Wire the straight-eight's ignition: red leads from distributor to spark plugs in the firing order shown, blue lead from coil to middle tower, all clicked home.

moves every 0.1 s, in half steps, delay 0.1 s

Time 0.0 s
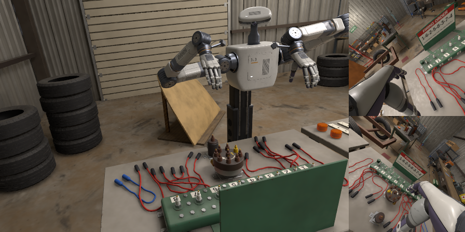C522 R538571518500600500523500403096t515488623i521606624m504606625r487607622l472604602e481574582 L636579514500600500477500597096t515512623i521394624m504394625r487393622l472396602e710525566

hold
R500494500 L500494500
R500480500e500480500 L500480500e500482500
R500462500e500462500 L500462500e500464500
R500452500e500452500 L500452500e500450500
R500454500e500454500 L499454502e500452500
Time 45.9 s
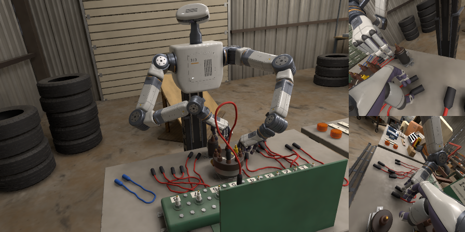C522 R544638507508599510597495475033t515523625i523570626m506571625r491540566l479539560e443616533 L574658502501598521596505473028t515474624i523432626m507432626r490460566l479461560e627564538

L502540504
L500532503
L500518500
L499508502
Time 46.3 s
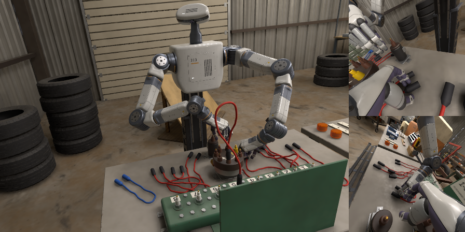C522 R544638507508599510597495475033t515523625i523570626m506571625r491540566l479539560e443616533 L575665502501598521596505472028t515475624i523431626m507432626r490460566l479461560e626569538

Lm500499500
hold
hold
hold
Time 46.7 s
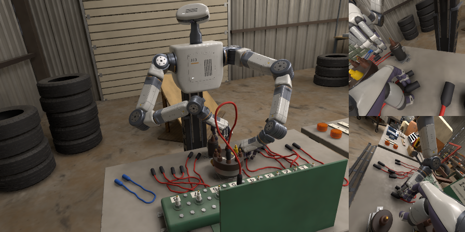C522 R544638508508599510597495475033t515523625i523570626m506571625r491540566l479539560e443616533 L575665503501598521596505472029t515475624i523431626m506432625r490460566l479461560e626570538

Lt500495500i500506500m500505500
L497502500
Lt500495500i500506500m500505500
Lt500496500i500506500m500505500
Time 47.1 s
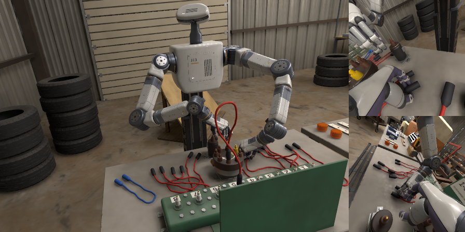C522 R544638508508599510597495475033t515523625i523570626m506571625r491540566l479539560e443616533 L574666503501598521596505472020t515471624i523437626m507436625r490460566l479461560e626570538

Lt500496500i500506500m500505500
Lt500501500i500501500m500505500
Lm500505500
Lt501493498i499506498m500502499l500500499
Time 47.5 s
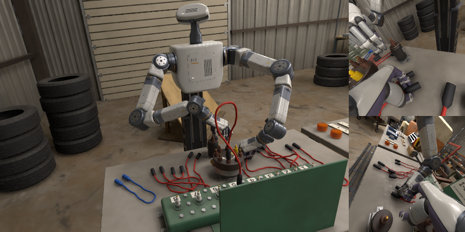C522 R544638508508599510597495475033t515523625i523570626m506571625r491540566l479539560e443616533 L574665503501598521596505472017t515472625i524439626m507440626r490460566l479461560e626570538

Lt501484496i499509498m499504498r500500497l500500497
Lt502479494i499511497m499506497
Lt502481494m499507497r500500497
Li498511496r500500497l501499498
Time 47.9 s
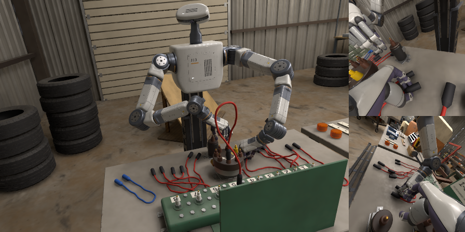C522 R544638508508599510597495475033t515523625i523570626m506571625r491540566l479539560e443616533 L574665503501598521596505472013t515469624i525441626m506441625r490460563l479461557e626570538

Ll501499498
L500492500r500500497l501499498
L501474498r500500497l500500498
L518458492502500507500
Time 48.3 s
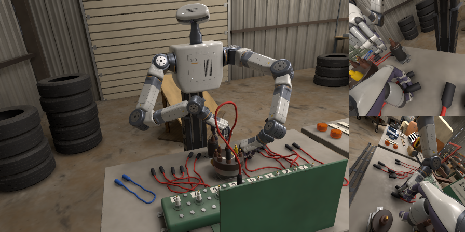C522 R544638507508599510597495475033t515523625i523570626m506571625r491540566l479539560e443616533 L574665503501598521596505472013t515469624i524441626m506441625r490460560l479460555e626570538

L544452480506500521500r500499497l500500498
R507504501 L570462469508500531500
R520512499 L581480462509500535500
R539522495 L577496464511500533500r499499499l500499499
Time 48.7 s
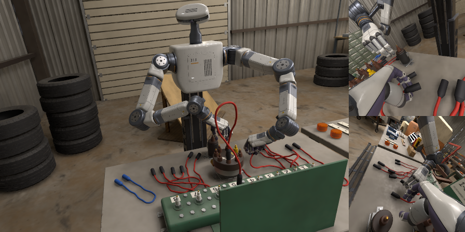C522 R545639508508599510597495475033t515523625i523570626m506571625r491540566l479539560e444616533 L584656498485596525594522473013t514468624i524441626m506440625r490459557l479460552e628572540

R566534492500498500500 L561502471509500526500
R582546492 L537502482505500518500
R583556493500498500500 L518500492t505483495m500509496r500498499l500499499
R565558496500498500500 L506500500500500503500
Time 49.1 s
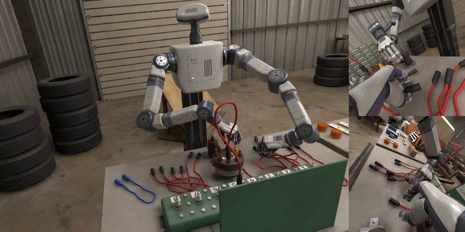C522 R557645506508599511597495476033t515523625i523570626m506571625r491540566l479539560e453619532 L592656493472591530590535474013t513468624i524442626m506440626r490459557l478459552e621581539

R540552498
R514540499 L500500500
hold
R497508500
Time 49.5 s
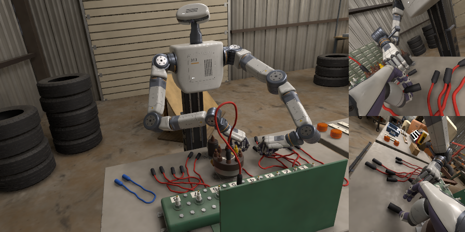C522 R564654505508599511597495477033t515523625i523570626m506571625r491540566l479539560e461621533 L593656494472591529590536474013t514469624i524442626m507440625r490457556l478458551e620583538

R500500500 Lt506482494i497511496
hold
hold
hold
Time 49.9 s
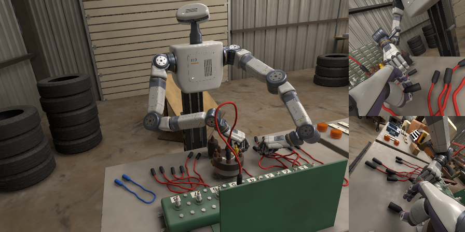C522 R564655505508599511597495477033t515523625i523570626m506571625r491540566l479539560e461622533 L593656494472591529590536474013t514469624i524441626m507440625r490457556l478458551e620583538

R500516503500498500500
R500532503500496500500
R502544504
R502544501
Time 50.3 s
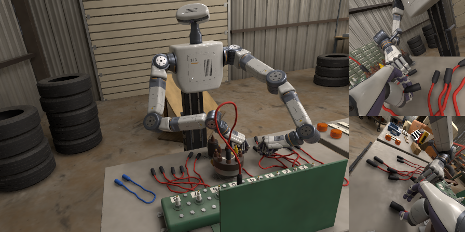C522 R564659506508599511597495478033t515523625i523570626m506571625r491540566l479539560e461622534 L592656494472591529590536474013t514469624i524441626m507440625r490457556l478458551e620583538

R502538501
R499532502
R499518502
hold
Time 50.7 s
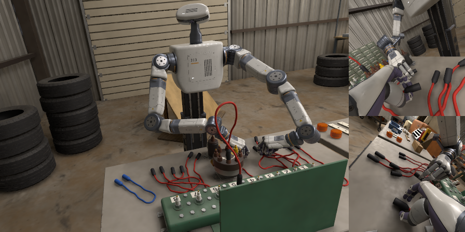C522 R564665506508599511597495478033t515523625i523570626m506571625r491540566l479539560e461624536 L592656494472591529590536474013t514469624i524441626m507440625r490457556l478458551e620583538

R500504500
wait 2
Rt501506500i500494500m500495500 Lt507482495
hold
Rt500507500i500494500m500495500
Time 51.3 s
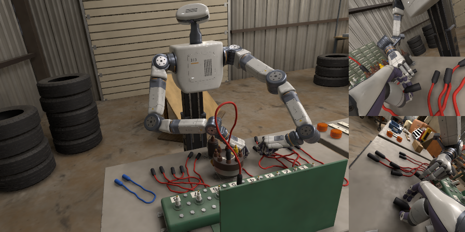C522 R564665506507599511597495478032t515523625i523569626m506570626r491540566l479539560e461624536 L592656494472591529590536474013t514469624i524441626m507440625r490457556l478458551e620583538

Rt500507500i500494500m500494500
Ri500494500m500495500
Rt500507500i500494500m500494500
Rt500503499i500498500m500494500
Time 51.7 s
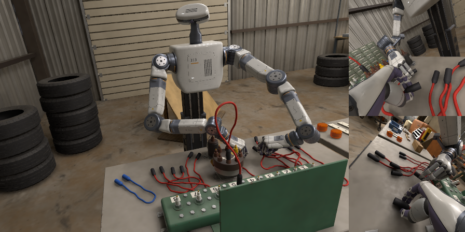C522 R564665506507599511597495478017t515530625i524561626m506562626r491540566l479539560e461624536 L592656494472591529590536474013t516469625i524441626m507441625r490457556l478458551e620583538

Rm500497500
Rt501510497i499495498m500497498l500500499 Lt504482494m499507497
R500502500t501517495i499492497m499495497r500500497l500500497
R500502500t502522493i499490496m499493496
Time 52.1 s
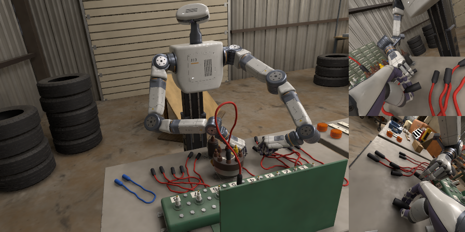C522 R564666506508599511597495478015t515530625i524560626m507560626r491540566l479539560e461624536 L592656494472591529590536474013t516469625i524441626m506441625r490457556l478458551e620583538

Rl501500497
Ri498490497r499500497l501501497
Rm500492497
Rr500500497l500500498
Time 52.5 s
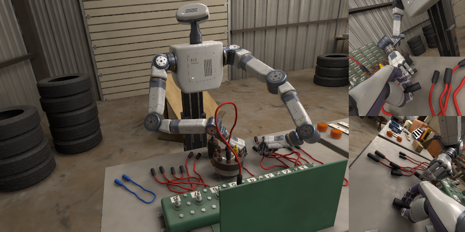C522 R564666506507599511597495478013t515532625i524559625m506560625r490540563l479539556e461624536 L592656494472591529590536474013t515469625i524441626m506441625r490457556l478458551e620583538

Rr500501497l500500498
hold
hold
Rm499492496r500501498l500501498
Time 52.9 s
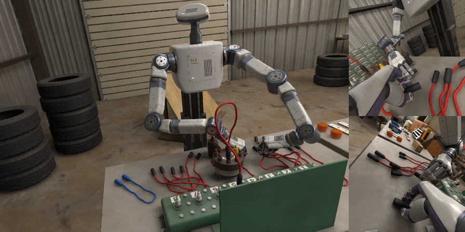C522 R564666506508599511597495478013t515532625i524560626m506560626r490541559l479540553e461624536 L592656494472591529590536474013t515469625i524441626m506441625r490457556l478458551e620583538

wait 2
R502492507497500500500t503526491i497486495m500489495r499501499l500501499 L511490509496498499500t504476491i497515494m500510495
R507482517492500503500t504527489m500488494 L520478523490496499500t504474490
R512466532483502504500i497485494r500501499 L537458540483494501500
R517452541478504507500t503524491i498487495m499490495r500501499 L543448554476492503500t505474490i498516494m499511495
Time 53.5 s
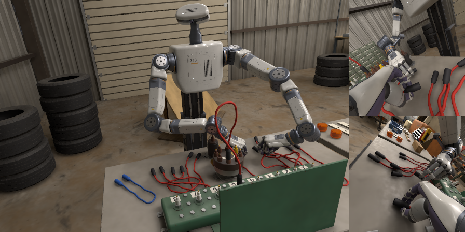C522 R564664507507599509597495478012t515532625i523560626m506560625r490542557l478541551e461624536 L594655495473592527590534474012t515468625i523441626m506441625r490457556l478458551e627579541

R515444543472506507500t502519494i499488496m499491496 L553442555469490502500
R512444535471506509500t503522492i498487495m499490495 L555446546465488501500e601436603
R506450521469508510500t503525491i498486495m500489495 L559458530460486502500e580450597
R503454505467508511500t504527489i497485494m500488494 L558468516459486501500e562468590
